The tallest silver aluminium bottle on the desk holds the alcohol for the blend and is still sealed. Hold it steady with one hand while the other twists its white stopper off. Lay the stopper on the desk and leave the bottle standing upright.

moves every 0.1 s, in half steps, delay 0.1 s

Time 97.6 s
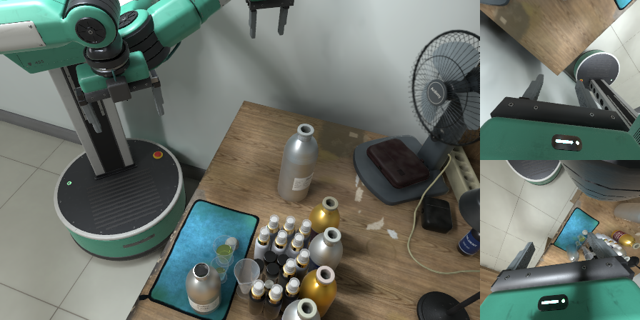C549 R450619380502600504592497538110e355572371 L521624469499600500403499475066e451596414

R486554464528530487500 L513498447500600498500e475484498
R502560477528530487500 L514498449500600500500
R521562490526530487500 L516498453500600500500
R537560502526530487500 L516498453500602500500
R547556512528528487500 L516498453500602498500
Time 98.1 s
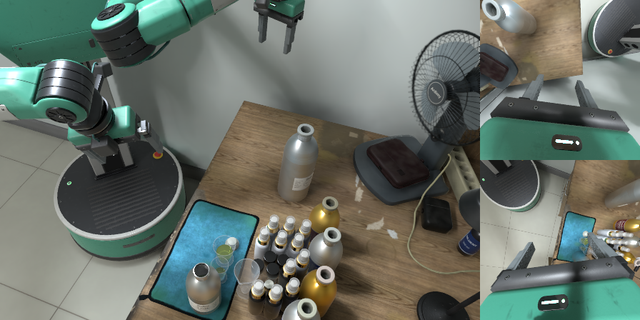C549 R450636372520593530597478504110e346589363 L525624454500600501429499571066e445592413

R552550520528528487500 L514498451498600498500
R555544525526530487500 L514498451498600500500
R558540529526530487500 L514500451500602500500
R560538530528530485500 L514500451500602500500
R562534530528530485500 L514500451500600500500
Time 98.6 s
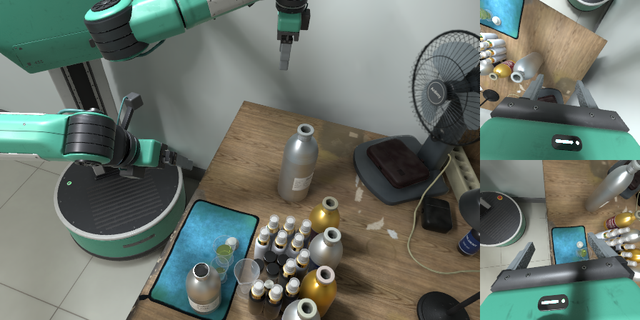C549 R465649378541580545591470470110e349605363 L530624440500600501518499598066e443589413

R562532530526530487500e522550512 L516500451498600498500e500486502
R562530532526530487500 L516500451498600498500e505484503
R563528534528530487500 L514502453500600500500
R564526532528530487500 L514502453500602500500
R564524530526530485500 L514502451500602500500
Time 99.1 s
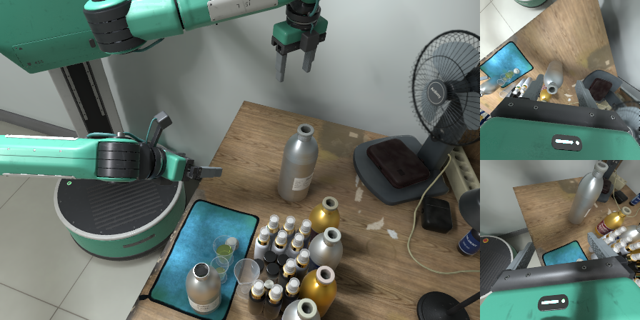C549 R483658386563561549574473439110e355620366 L535625426500600501591500542066e443586414

R564522530526530485500 L514504451500600500500
R564520530528530487500 L514506451498600500500
R566520527528530487500 L514508453498600500500
R566520529526530487500 L514510453500602498500
R568518527526530487500 L512514453500602498500
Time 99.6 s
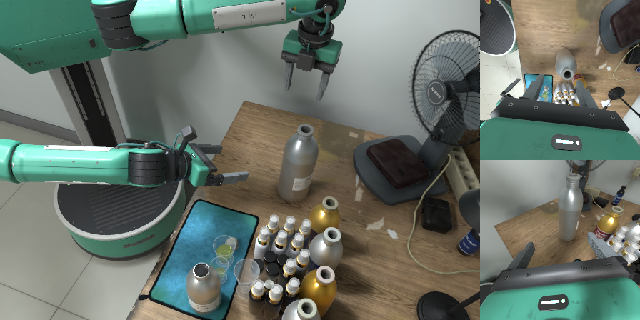C549 R502665394582540542551485415110e362634374 L540628412500600500586500450066e446584415

R567514523528530485500 L511520456500600500500
R554512519522526488500 L509520468500582500500
R537506512515518493500 L504516485498556500500
R517500505508510497500 L499508496498530500500
hold
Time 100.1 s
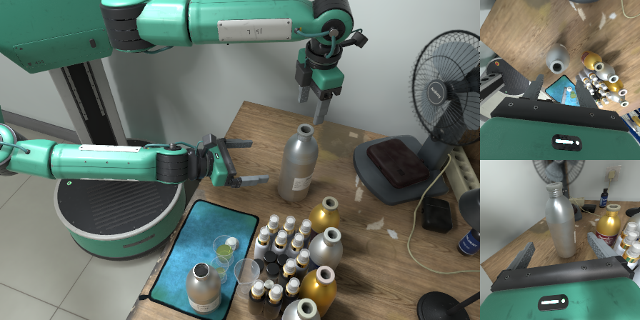C549 R517668399592525529530500405110e372645384 L543633403500600500530500405066e450585415

L496498501
L496498501
hold
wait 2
R496494503 L494494503
hold
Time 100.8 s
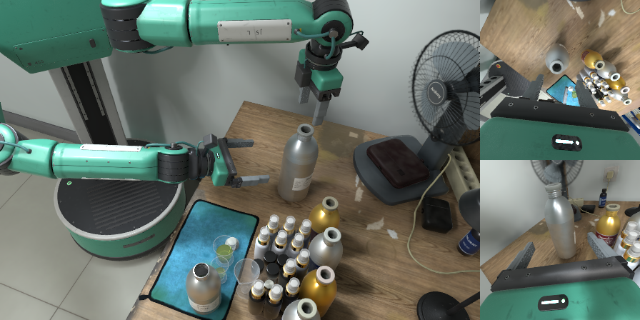C549 R517669399593525528529500404110e373645385 L542633403500600500529500404066e450586415

R494494503
hold
hold
L500502510
L503510518
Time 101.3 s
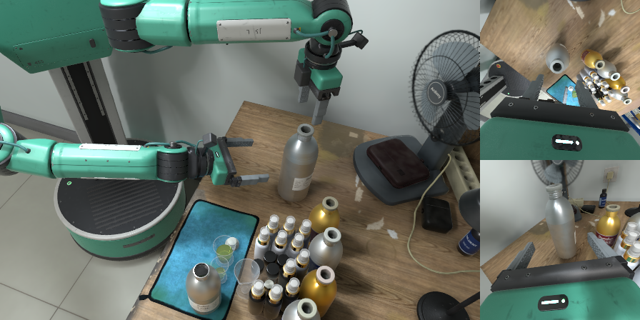C549 R517668399593525528529500404110e372644384 L542633403500600500529500404066e449585415

L503528516
L499544508
R498498500 L498554500
L498554500
L496546501
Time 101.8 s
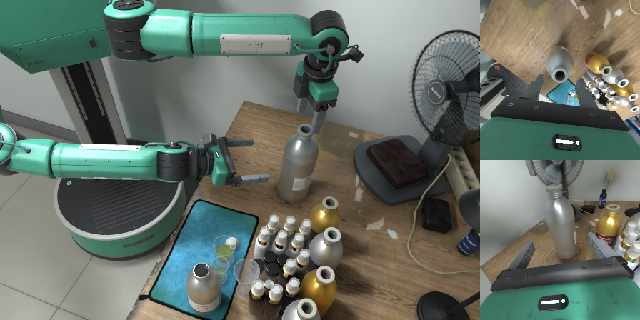C549 R517668399593525528529500404110e372645384 L543644406500600500529500404066e450590414

L496536503
L496524503
L498514500
L498506500
hold
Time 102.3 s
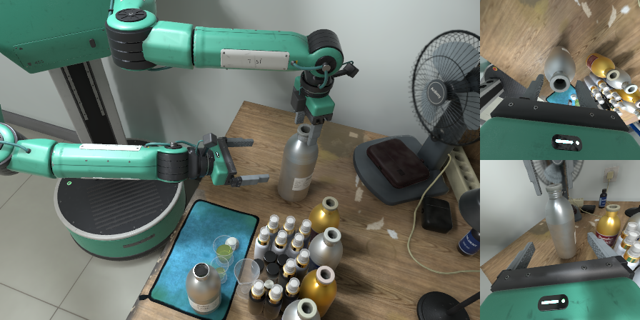C549 R517668399593525528529500404110e372645384 L543652406500600500529500404066e450595414

hold
hold
L496496501500500498460
L496496501500500498460
L496496501500500500460
L498496502500500500461
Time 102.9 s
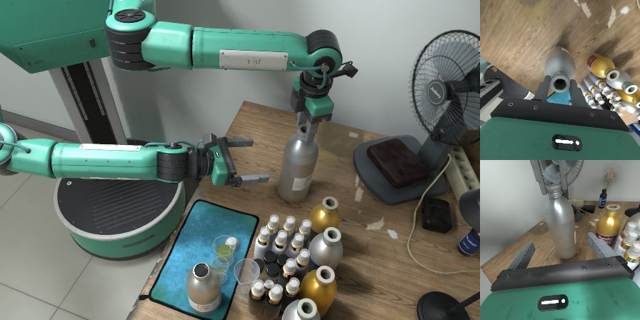C549 R517668399593525528529500404110e372645384 L543652406500600500529500404039e449595414

hold
hold
hold
hold
L498494500
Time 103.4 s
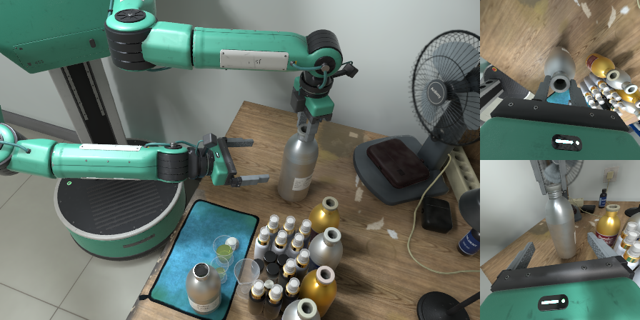C549 R517668399593525528529500404110e372645384 L543652406500600500529500404039e449595414

L498488500
L496482503
L492478503
L482476501
L465472500e477486498
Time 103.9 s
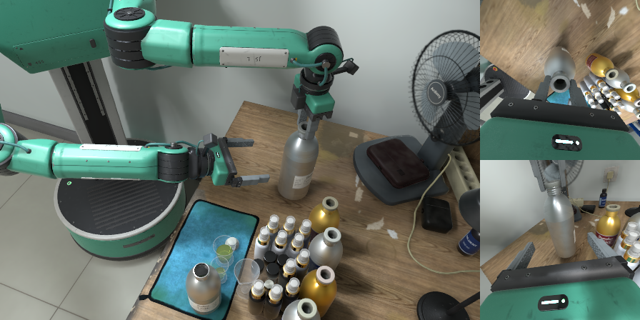C549 R517668399593525528529500404110e372645384 L543650406500600500529500404039e449594414

L458482501e469488497
L456498502
L468508501
L482508501
L494506501
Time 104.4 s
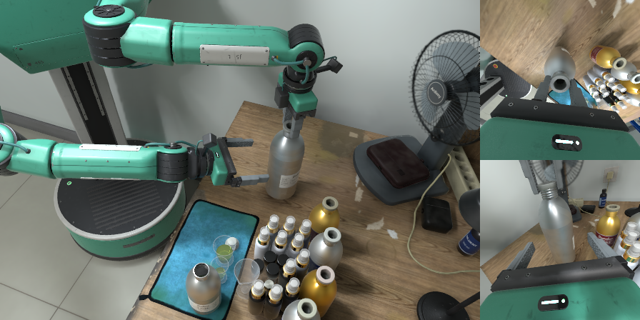C549 R517668399593525528529500404110e372645384 L534650406500600500529500404039e440593413

L496506501
L496504501
L496502501
L496498503
hold
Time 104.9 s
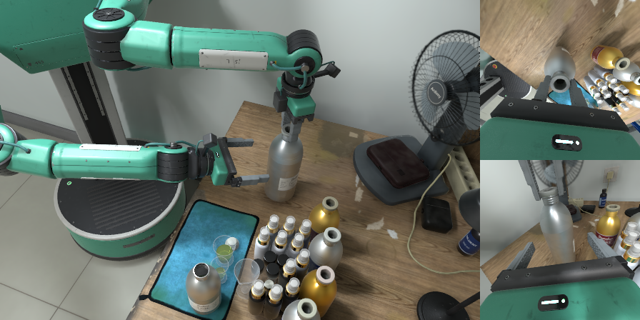C549 R517668399593525528529500404110e372645384 L533652406500600500529500404039e439594412

hold
hold
Re504488497
R496496503e505474491
Re507472491
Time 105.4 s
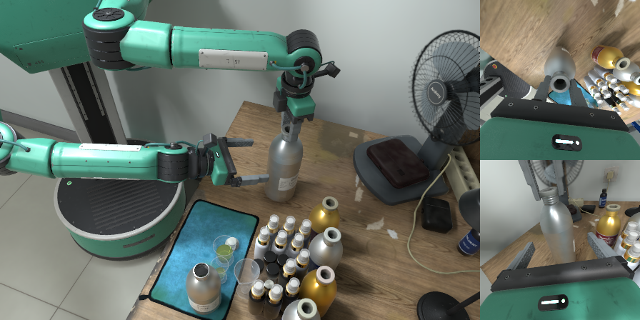C549 R517668399593525528529500404110e373643384 L533652406500600500529500404039e439594412

R498496502e507478495
Re508480497
R498496502500500498500e508480497
Re508480497
hold
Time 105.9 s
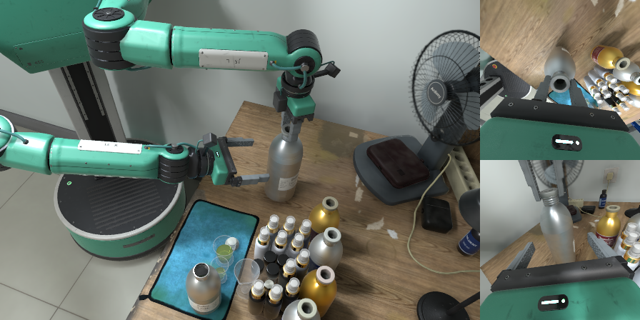C549 R517668399593524528529500404110e374636381 L533652406500600500529500404039e439594412

R505500505500502500500e511492506
R515504514500504500500
R530508523500508500500
R541516527500514500500
R549518526500516500500
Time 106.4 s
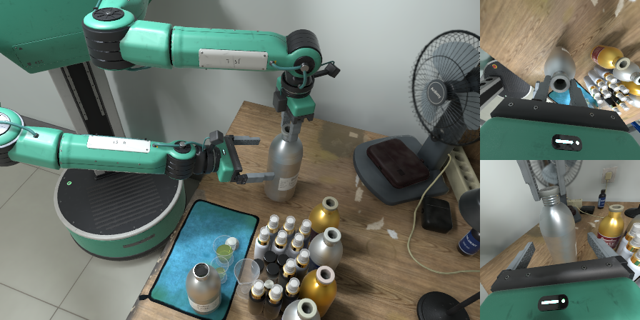C549 R522670402594524524525500403110e378634384 L533652406500600500529500404039e439594412

R552518520500514500500
R547516514500512500500
R540514509500512500500
R527508504498510500500
R515504504500506500500
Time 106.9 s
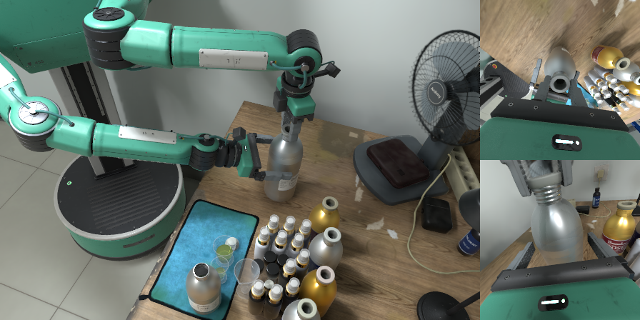C549 R535675406596524512513500401110e391638397 L533652406500600500529500404039e439594412

R506500501
hold
hold
R496496501498500498460
R496496501498500498460
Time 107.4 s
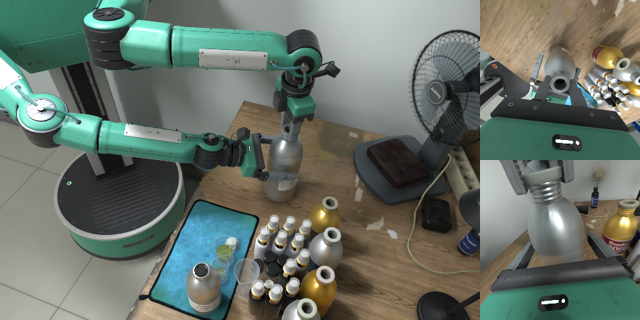C549 R537676407596524511511500401110e393639401 L533652406500600500529500404039e439594412

R496498503500500500460
R496498503500500500490
R496498503500500500490
R496498503500500500490
hold
L498498500500484500500
L498496500500462500500
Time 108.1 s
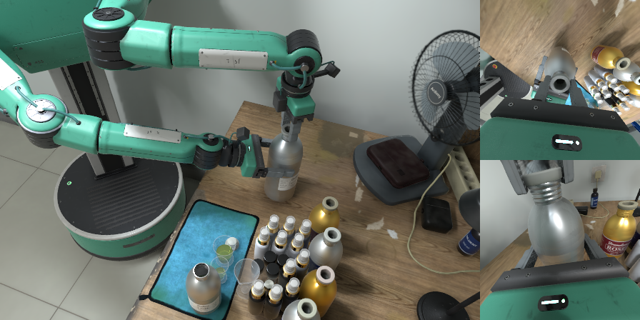C549 R537676406597524510511499401087e393640401 L533652406500600500528500404039e439594412

L498496500500432500500
L498496500500404500500
L498496502500392500500
L498496502500390500500
L498496500500392500500
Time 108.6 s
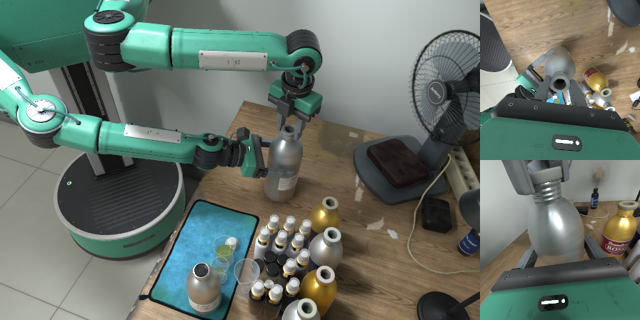C549 R537676406597524510511499401087e393640401 L533652406501600500582500443039e439595412

L496496501500392500500
L496496501498392500500
L496496501498392500500
L496496501498392500500e508500501
L496496501498392500500
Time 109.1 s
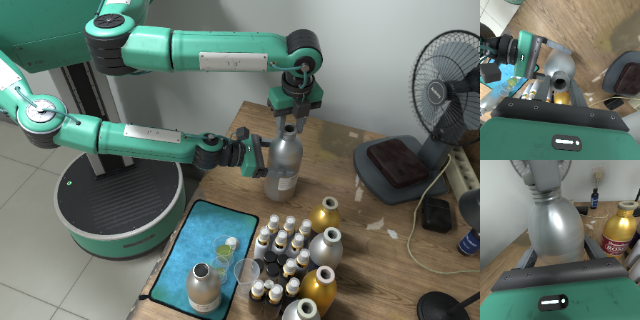C549 R537676407597524510511499401087e393640401 L534652406501600500591499541039e439597412

R498498502 L496496501498392500500
L496496501498392500500e502502500
L496496501498392500500
L496496501498392500500e506498501
L496496499498392500500
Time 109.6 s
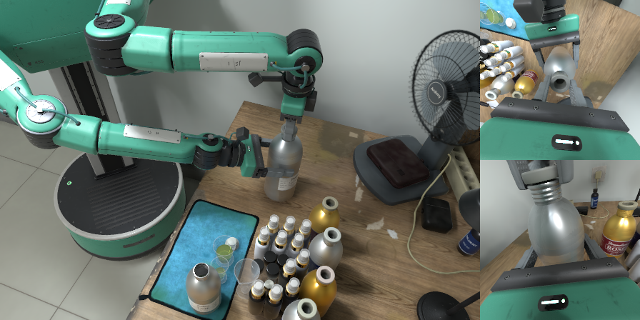C549 R537676406597523510511499401087e393640401 L534652406500600501513499599039e440597412

L496496499498392500500e500502500
L496496499498392498500
L496496501498392498500e502498500
L496496499498392500500
L498496498498392500500
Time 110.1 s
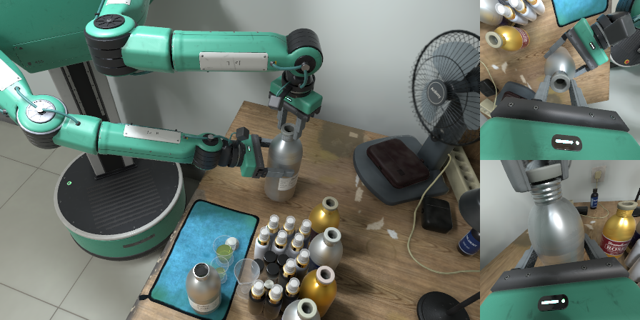C549 R537676406597523510511499401087e393640401 L533651406500600501422500563039e440597412

L498496498500392498500e500502500
L498496500500392498500
R497498505500500500500 L498496500498392498500
L498496500500392498500e500502500
L498496500500392498500
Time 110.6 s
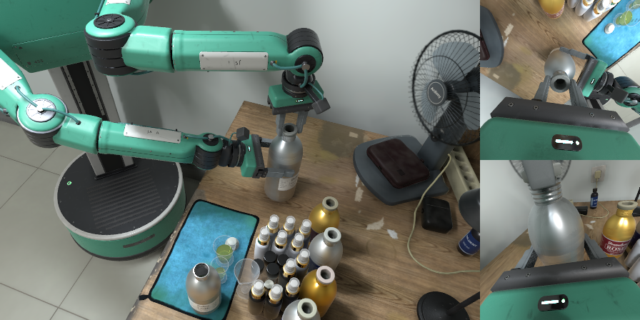C549 R537676406597524510511500401087e393640401 L533651406500600500403500476039e440597412

L498496500500392498500
L498496500500408500500e506500501
L498496500500430500500
L498496500500458500500
hold
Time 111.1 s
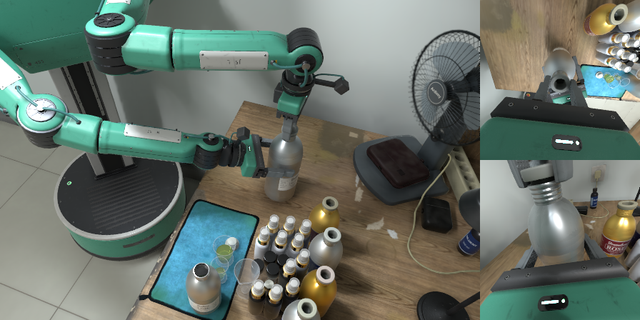C549 R537676406597524510511499401087e393639401 L533651406500600500461500408039e440597412

hold
L496494501500500500500
hold
hold
hold
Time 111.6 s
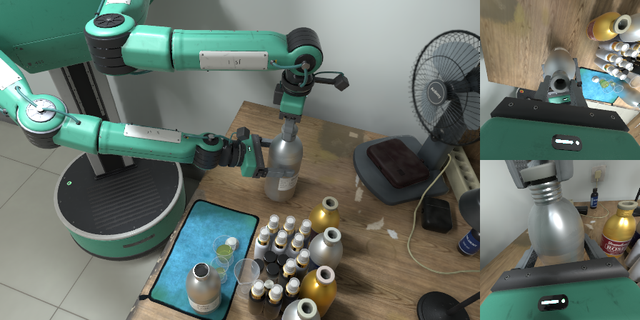C549 R537676406597524510511499401087e393639401 L533651406500600500474500404039e439597412

hold
hold
hold
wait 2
L496496501500500500514
hold
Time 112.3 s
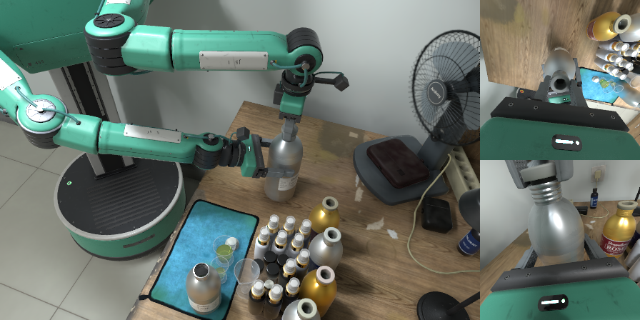C549 R537676406597524510511499401087e393639401 L533651406500600500473500404039e439597412

hold
L498500502
L498500502500508500500
L498500502502528498500e506492501
L498500502502554498500
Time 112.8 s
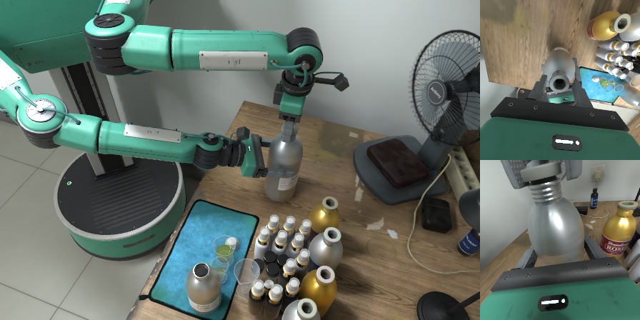C549 R537676406597524510511499401087e393639401 L533651406500600500471500404053e440597412

L498498500500580500500
L498498500500594500500
L498498500500600500500
L496498501500602500500
L498496502500602500500
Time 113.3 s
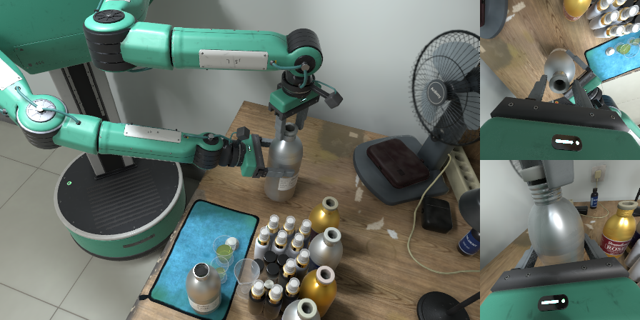C549 R537676406597524510511499401087e393639401 L533652406500600500420500441053e440595412

L498496502500602498500e506490501
L498498500500602498500
L496498501502604500500
L496498503502604500500
L498496502500602500500
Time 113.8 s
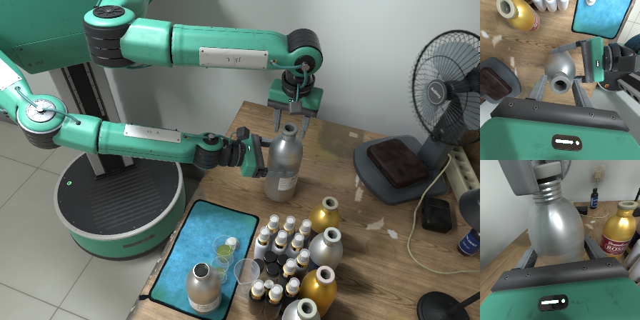C549 R537676406597524510511499401087e393640401 L533652406500600500409500542053e440593413

L498496500500602500500
L496496501500602498500
L496498501500602498500e504488501
L496498501500602500500
L498496502500602500500
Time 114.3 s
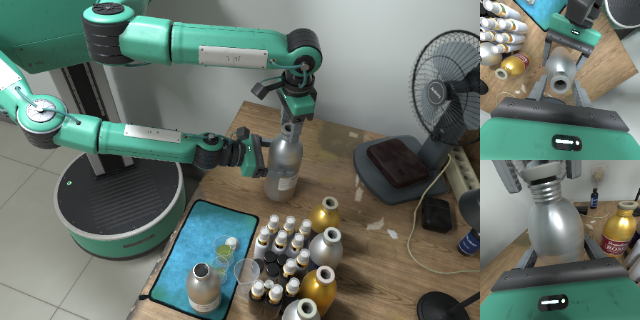C549 R537676406597524510511499401087e393640401 L533652406500600500484500599053e440591413

L498498502500602500500
L496498501500602500500
L496498501500602498500
L498496500500602498500
L498496502500594500500
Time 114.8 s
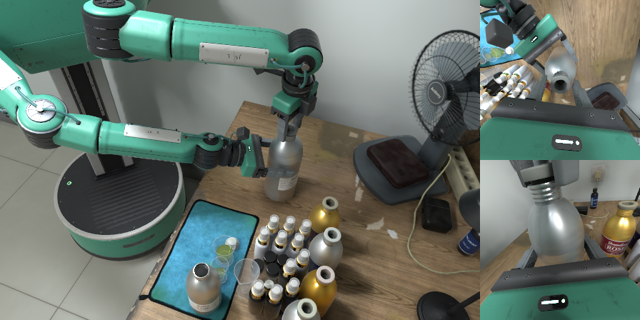C549 R537676406597524510511499401087e393640401 L533652406500600500572500569053e440589413

L498496502500576500500e504492501
L496498501500550500500
L496498501500524500500
hold
hold
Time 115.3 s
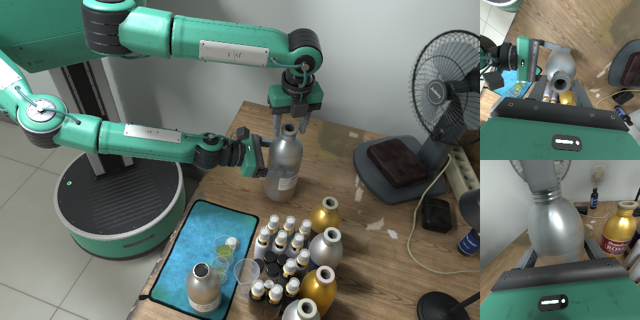C549 R537676406597524510511499401087e393640401 L533652406500600500599500517053e440587413

L498496502500498500460
L498496502500500500460
L496498501500500500460
L496498501500500498490
L496498501500500498490
